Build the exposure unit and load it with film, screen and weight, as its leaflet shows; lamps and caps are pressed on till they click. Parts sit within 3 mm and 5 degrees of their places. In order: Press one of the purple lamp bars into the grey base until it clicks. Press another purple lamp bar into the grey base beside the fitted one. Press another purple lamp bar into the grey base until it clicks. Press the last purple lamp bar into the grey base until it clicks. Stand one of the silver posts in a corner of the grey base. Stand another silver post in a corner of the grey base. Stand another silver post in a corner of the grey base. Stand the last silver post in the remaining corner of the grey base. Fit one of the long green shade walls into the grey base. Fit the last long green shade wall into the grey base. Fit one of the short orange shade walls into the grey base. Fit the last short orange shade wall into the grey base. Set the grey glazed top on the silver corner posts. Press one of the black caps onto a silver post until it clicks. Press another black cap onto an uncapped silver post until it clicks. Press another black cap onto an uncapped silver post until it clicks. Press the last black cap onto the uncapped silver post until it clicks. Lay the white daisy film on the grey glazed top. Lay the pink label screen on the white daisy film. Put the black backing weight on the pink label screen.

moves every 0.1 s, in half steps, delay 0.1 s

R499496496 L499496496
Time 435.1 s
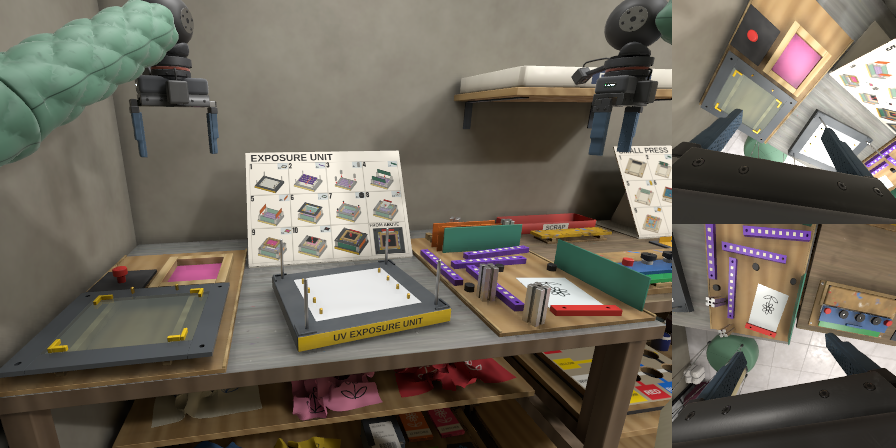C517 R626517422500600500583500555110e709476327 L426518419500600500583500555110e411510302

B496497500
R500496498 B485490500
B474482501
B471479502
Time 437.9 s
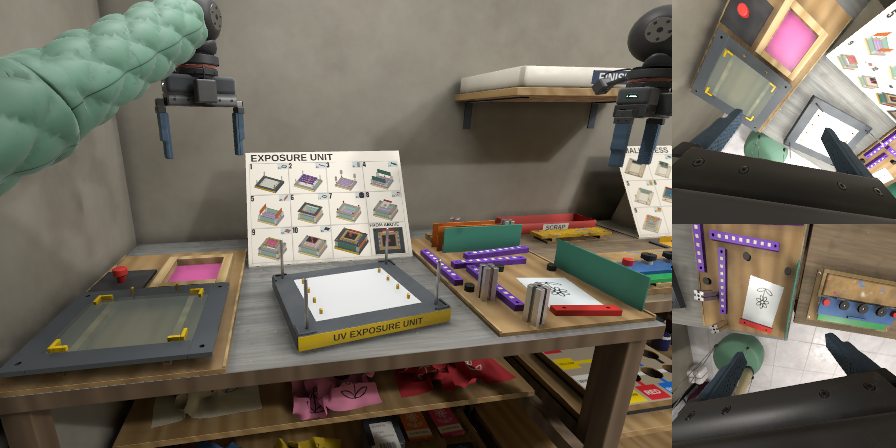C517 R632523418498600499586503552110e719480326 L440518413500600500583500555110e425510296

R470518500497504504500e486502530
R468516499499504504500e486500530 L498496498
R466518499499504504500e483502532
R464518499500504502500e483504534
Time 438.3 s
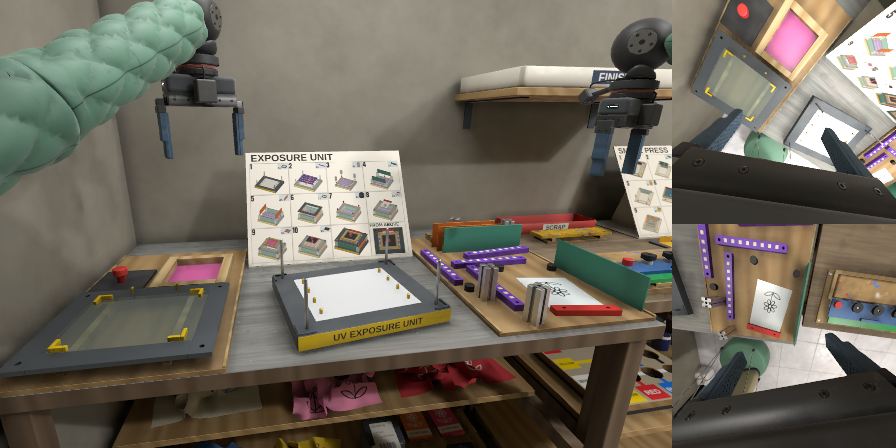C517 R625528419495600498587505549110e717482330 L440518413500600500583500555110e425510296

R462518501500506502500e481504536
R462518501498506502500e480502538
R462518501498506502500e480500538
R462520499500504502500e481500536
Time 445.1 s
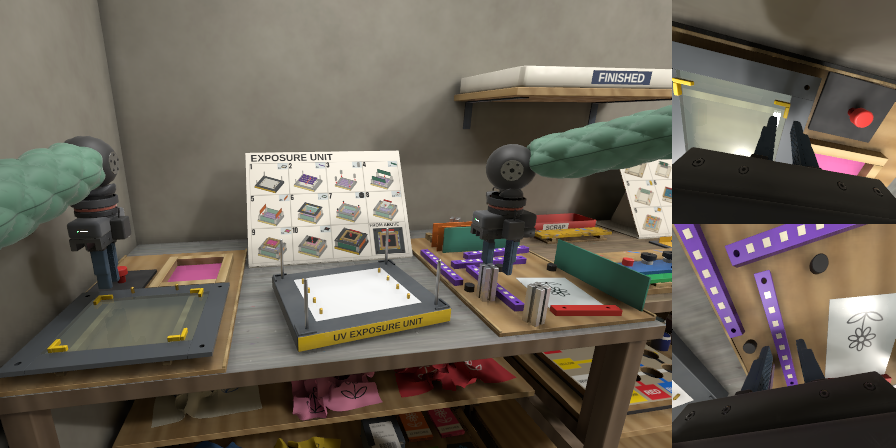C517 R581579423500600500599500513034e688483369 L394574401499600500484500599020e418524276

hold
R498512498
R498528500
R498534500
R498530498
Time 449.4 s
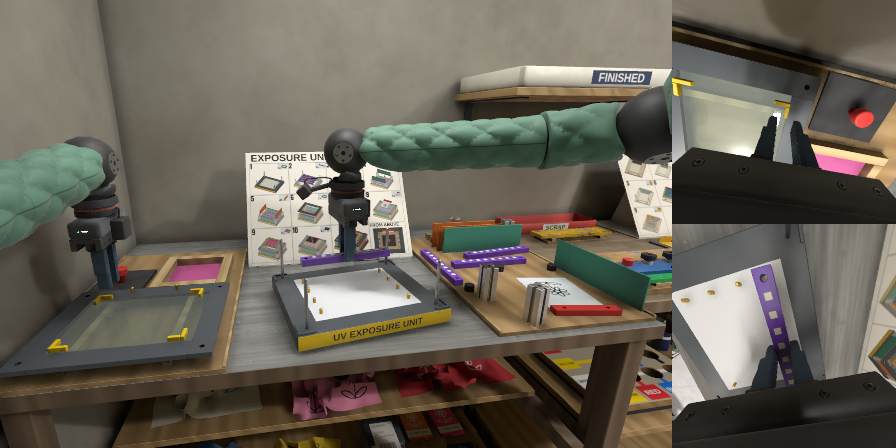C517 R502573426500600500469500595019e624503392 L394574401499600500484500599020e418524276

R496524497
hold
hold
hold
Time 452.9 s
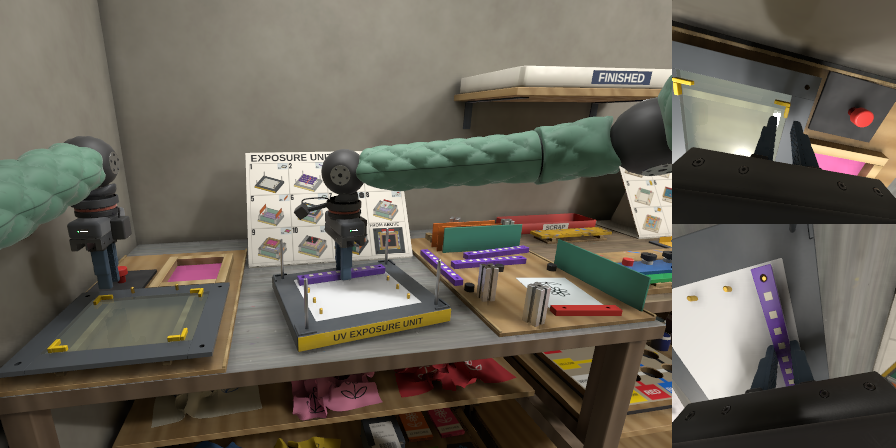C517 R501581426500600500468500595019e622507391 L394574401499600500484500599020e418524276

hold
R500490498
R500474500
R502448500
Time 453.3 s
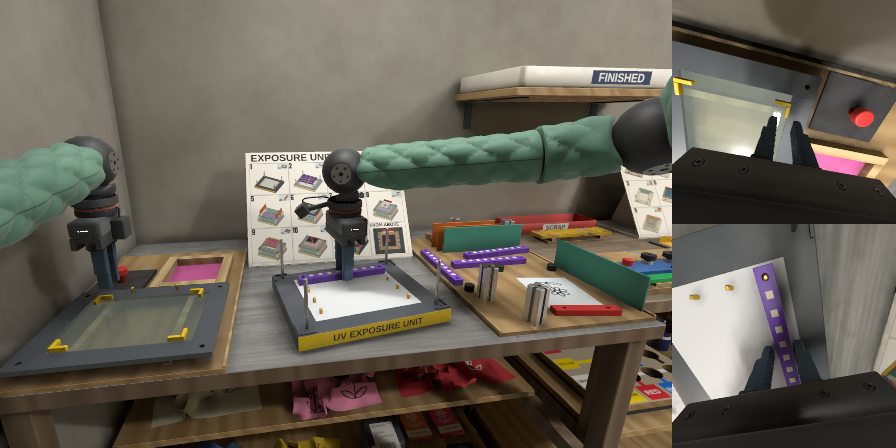C517 R502581426500600500468500595029e623507391 L394574401499600500484500599020e418524276

R502414500
R510400499500500500505
R527410506
R554432516500502500500
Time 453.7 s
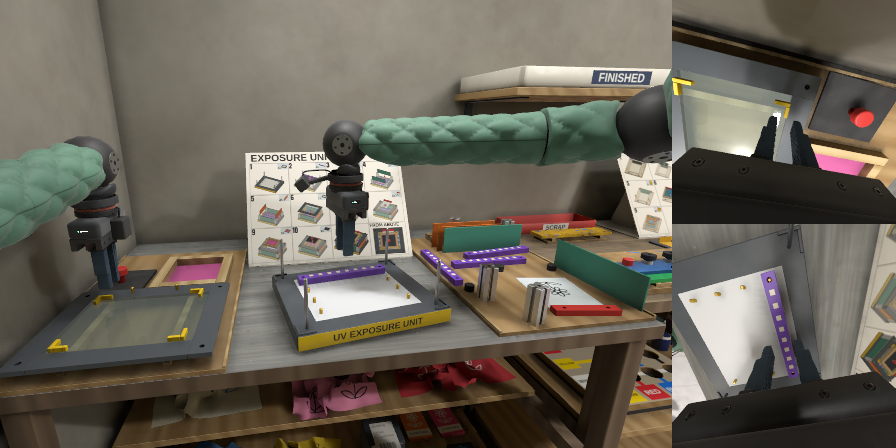C517 R503565426500600500468500595029e625501393 L394574401499600500484500599020e418524276

R587466529500506498500
R612492536500506500500
R622504538498506500500e583472486
R624504540500506500500
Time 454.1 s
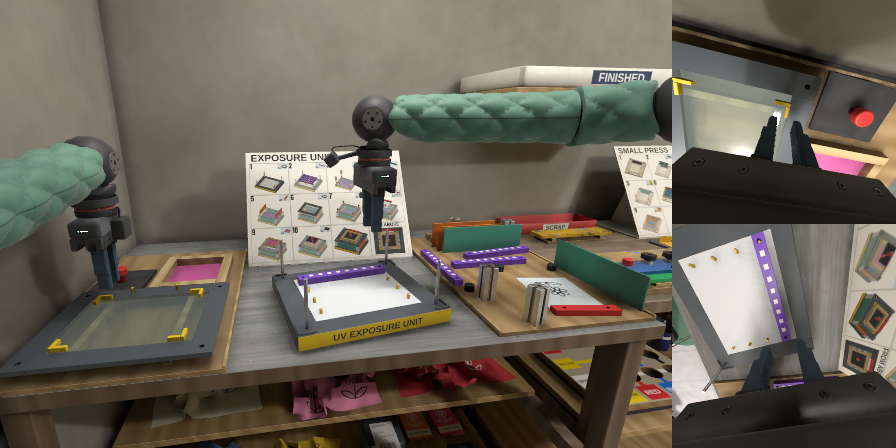C517 R520557432500600500471500596034e641495392 L394574401499600500484500599020e418524276

R625504542500508500500
R626506540500508500500
R626504540500506500500
R624506538500506500500
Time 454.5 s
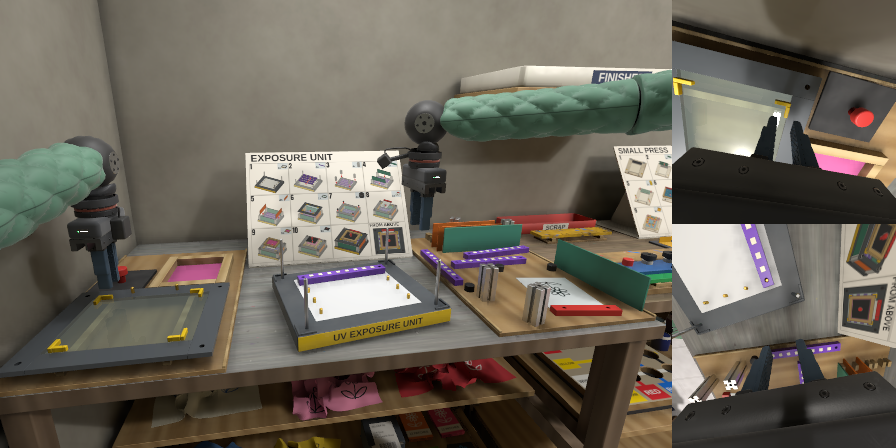C517 R547559442500600500476500597034e661487387 L394574401499600500484500599020e418524276

R625504542500506500500
R620508539500506500500
R610520536500506498500e535480483
R585540526500506498500e518494488
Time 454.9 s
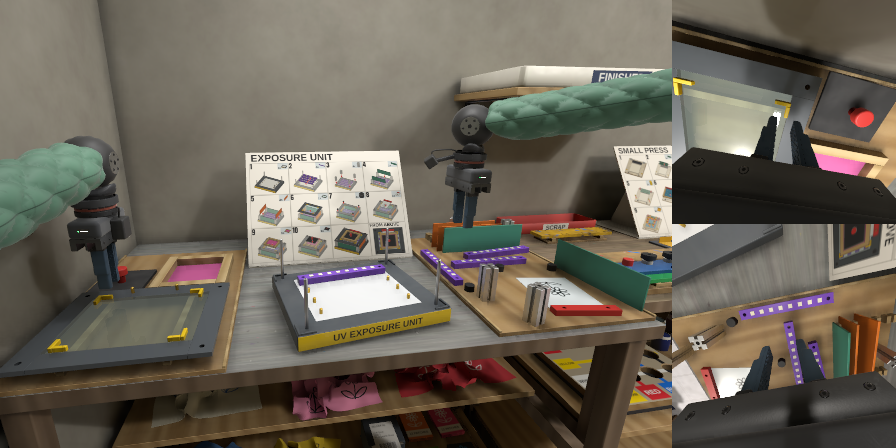C517 R576562452499600500481500598034e679478379 L394574401499600500484500599020e418524276

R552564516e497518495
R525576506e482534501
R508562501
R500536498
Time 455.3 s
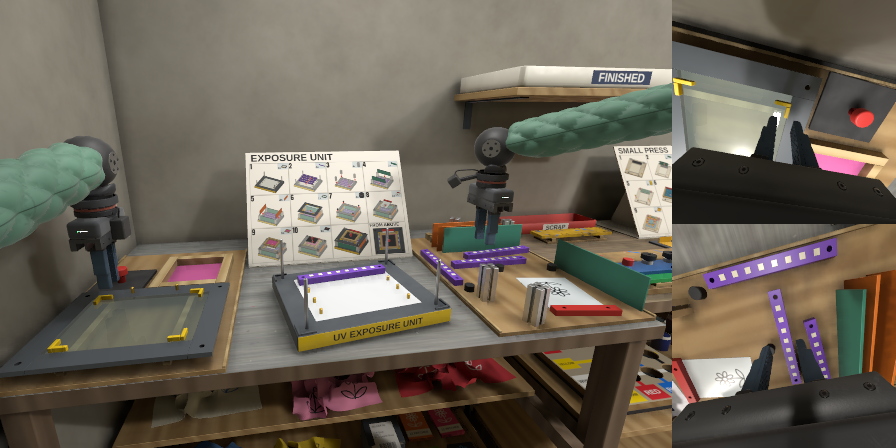C517 R586574455500600499483501599034e680480378 L394574401499600500484500599020e418524276

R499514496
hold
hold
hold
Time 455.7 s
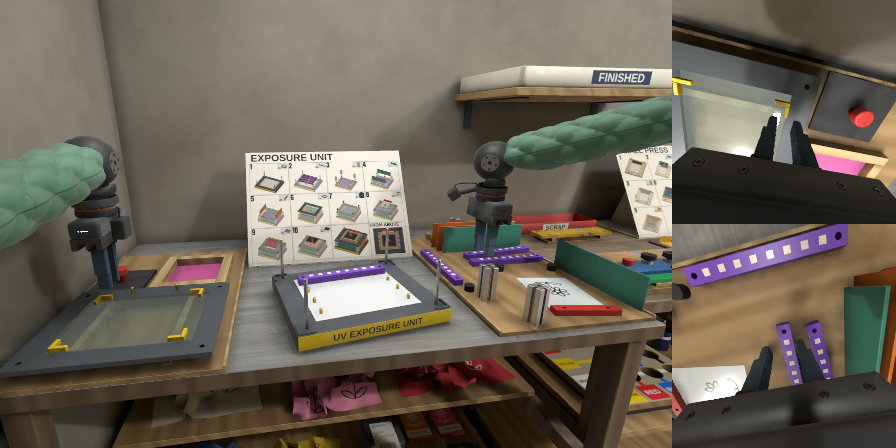C517 R587579455500600500483500599034e679482377 L394574401499600500484500599020e418524276

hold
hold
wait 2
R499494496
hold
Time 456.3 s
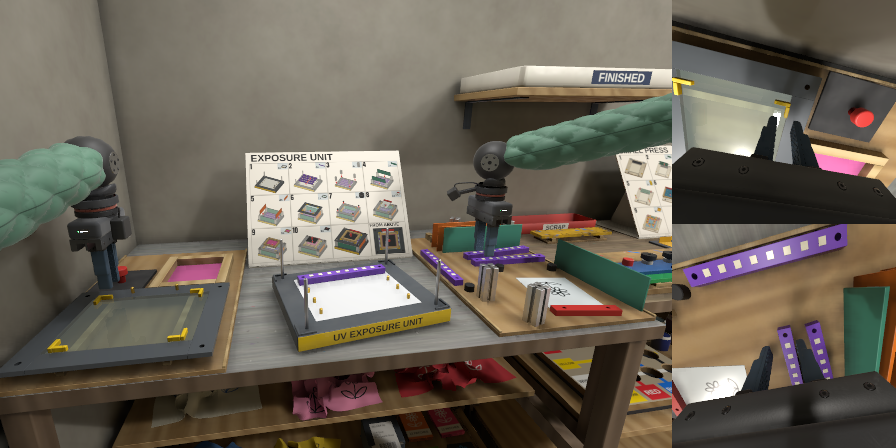C517 R587579455500600500483500599034e679482378 L394574401499600500484500599020e418524276

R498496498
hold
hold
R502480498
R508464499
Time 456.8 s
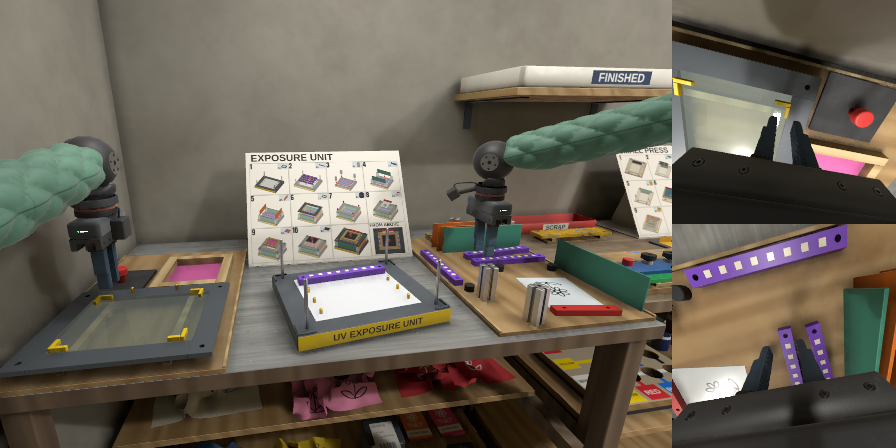C517 R586579455500600500483500599034e679481377 L394574401499600500484500599020e418524276

R532464505
R555480510
R577496515
R577508515
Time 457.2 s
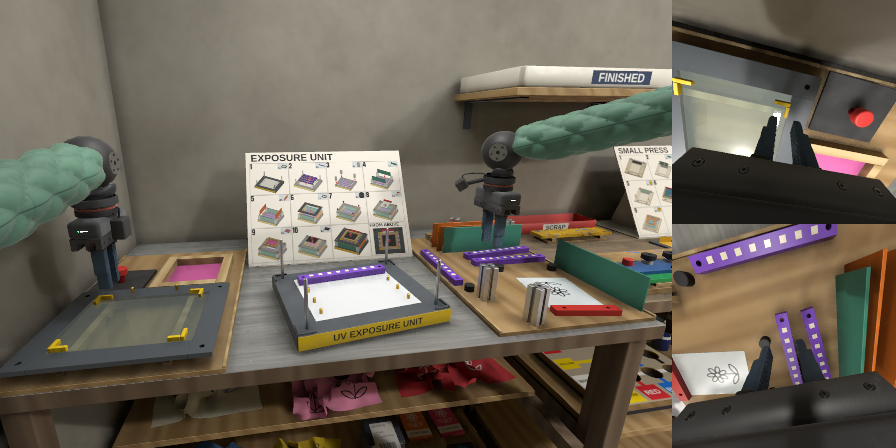C517 R595574457500600500483500599034e684476375 L394574401499600500484500599020e418524276

R557520512
R526526504
R506516499502500500500
R500504498
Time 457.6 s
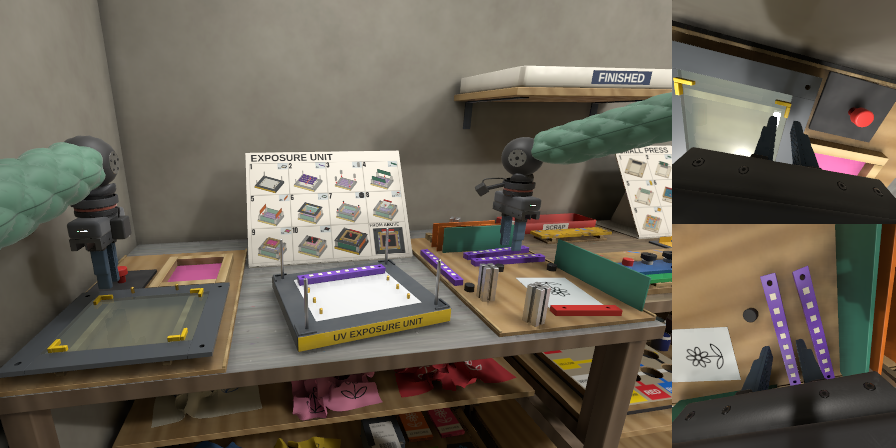C517 R605578459500600500483500599034e686476374 L394574401499600500484500599020e418524276

hold
hold
hold
R498512498
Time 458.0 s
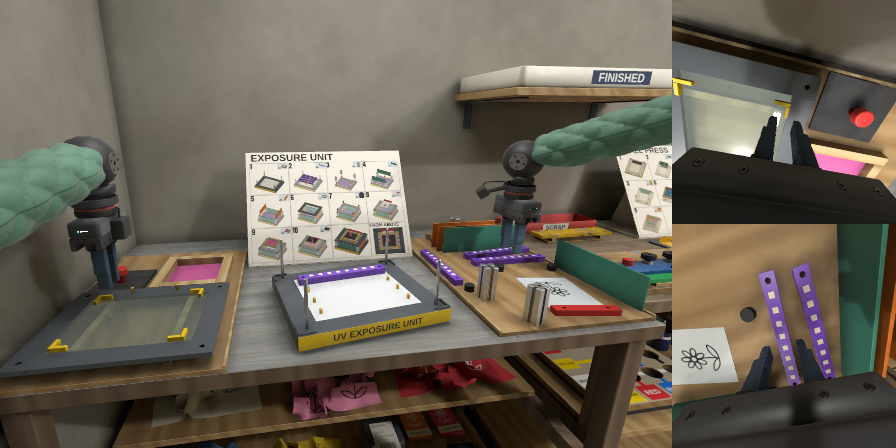C517 R605579459500600500483500599034e687476373 L394574401499600500484500599020e418524276

R496528497
R496534497
R500528498
R500516498
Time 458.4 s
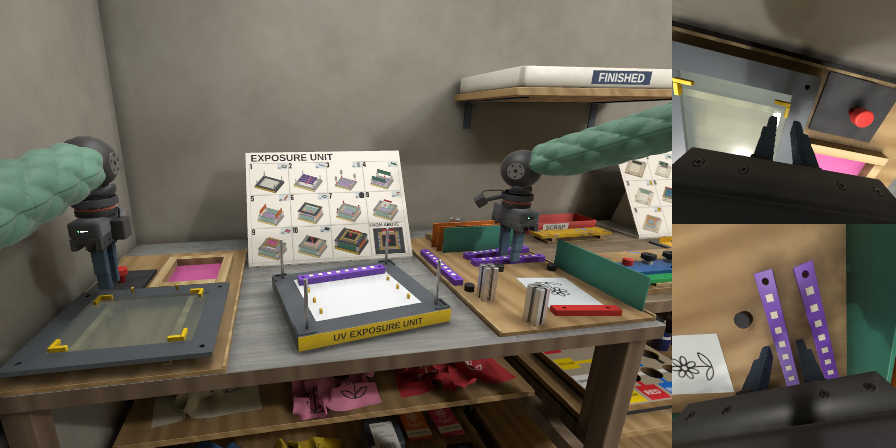C517 R604586460500600500483500599034e685479374 L394574401499600500484500599020e418524276

hold
hold
hold
hold
R500496498500500500466
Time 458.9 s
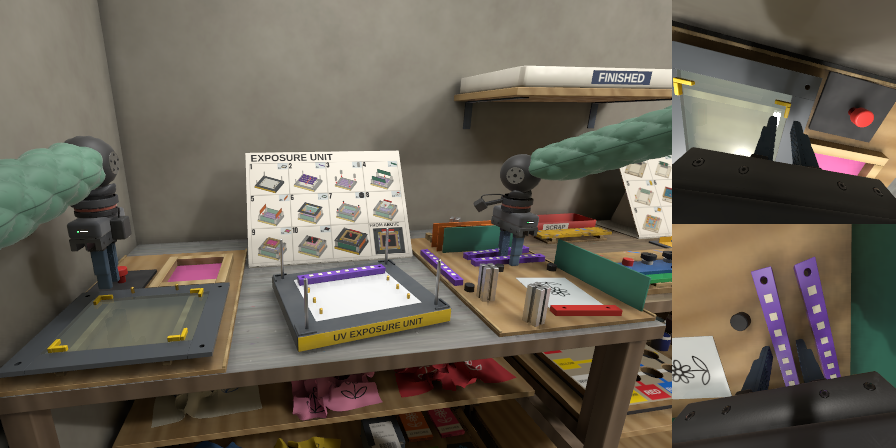C517 R604587460500600500483500599034e684480374 L394574401499600500484500599020e418524276

hold
hold
hold
R501492496
R499480496
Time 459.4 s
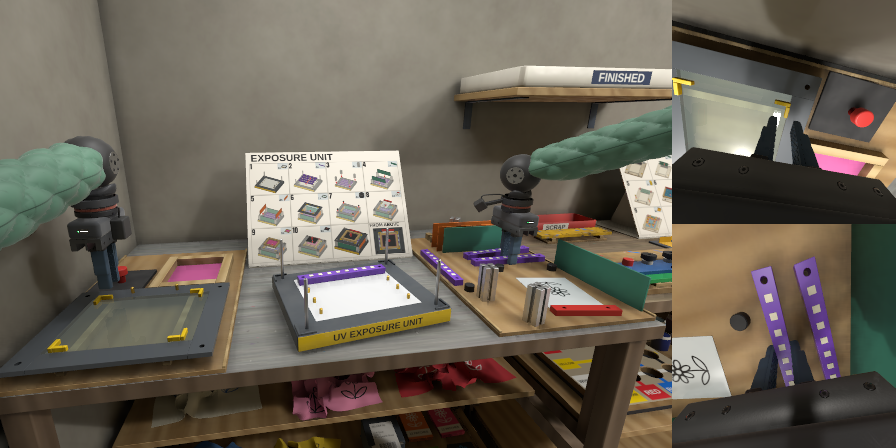C517 R605587460500600500483500599019e684480374 L394574401499600500484500599020e418524276

R495466495
R477458489
R455458477500498500500e482502514
R424470465500496500500e467516521
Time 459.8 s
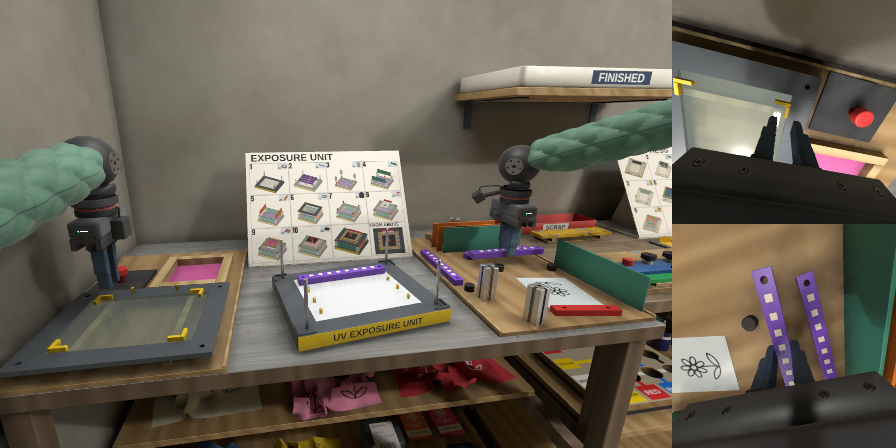C517 R600580457500600500482500598019e685478374 L394574401499600500484500599020e418524276

R399480455500496500500
R384488447500494500500
R380486446500494500500
R382486447500494500500
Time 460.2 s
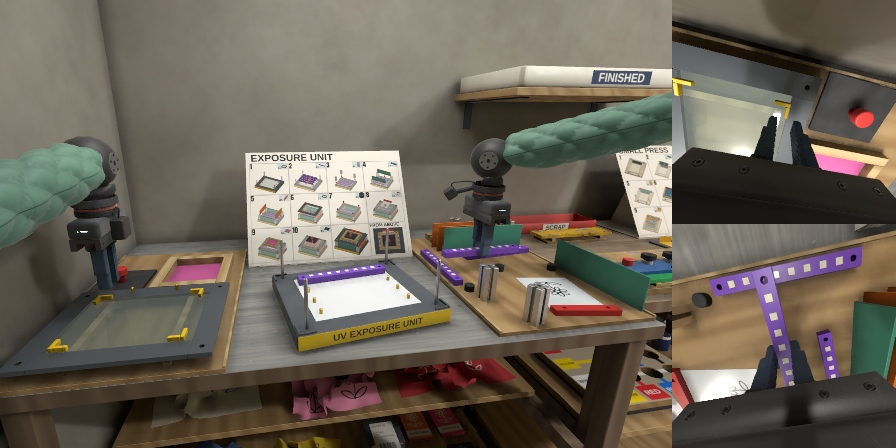C517 R579577449500600501479499598019e679481377 L394574401499600500484500599020e418524276

R385486445
R385488445500496500500e425542530
R384486447500494500500
R384486449500494502500
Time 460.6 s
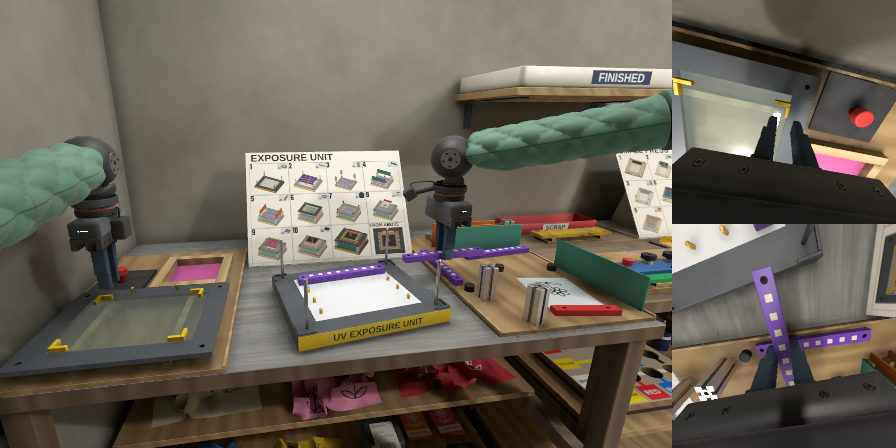C517 R555575438500600501476499597019e667489382 L394574401499600500484500599020e418524276

R381488444500494502500
R383486445500494500500
R383486445
R384486449500496500500e396534521
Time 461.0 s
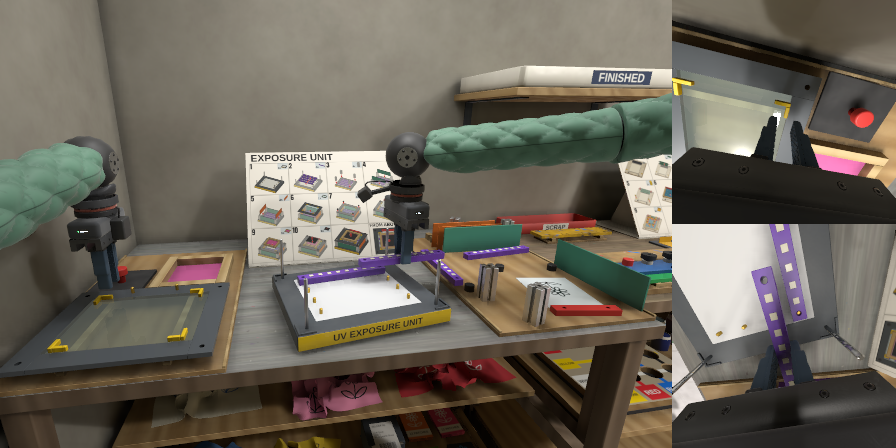C517 R529573427500600500472500596019e651497387 L394574401499600500484500599020e418524276

R392488450500494500500
R411496459
R434506468502496500500
R462518480
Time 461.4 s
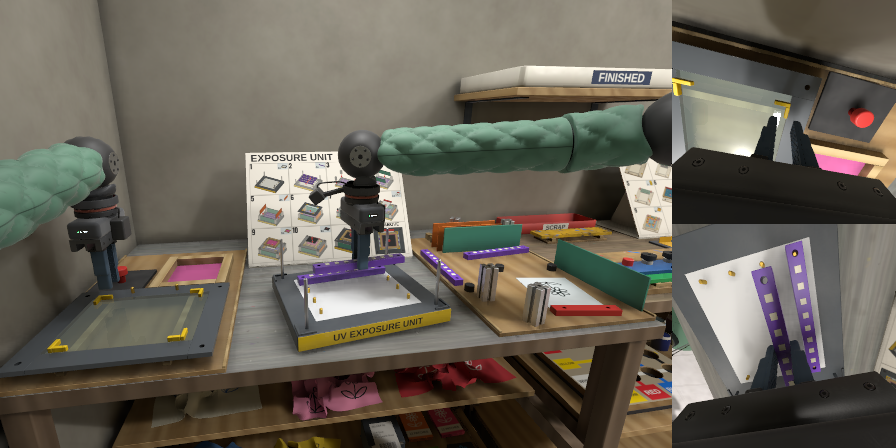C517 R506573417500600500468500595019e630505390 L394574401499600500484500599020e418524276

R483524490500500502500
R499516496
hold
hold
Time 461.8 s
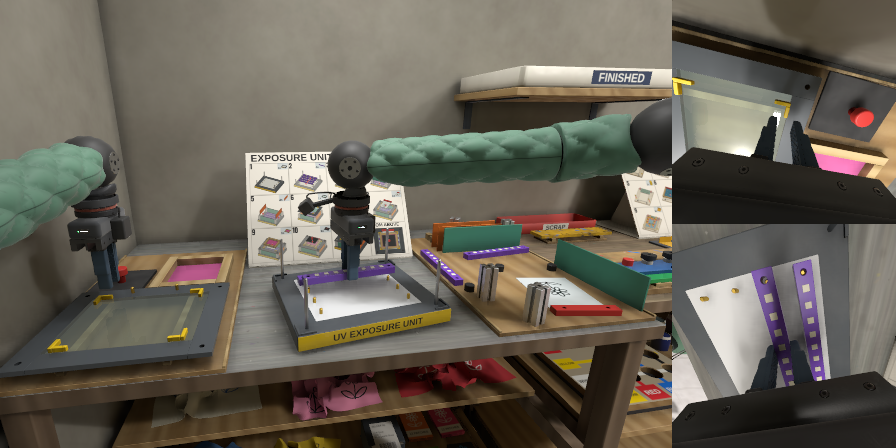C517 R504577416499600500468500595019e628507389 L394574401499600500484500599020e418524276

R498496498
hold
hold
hold
hold
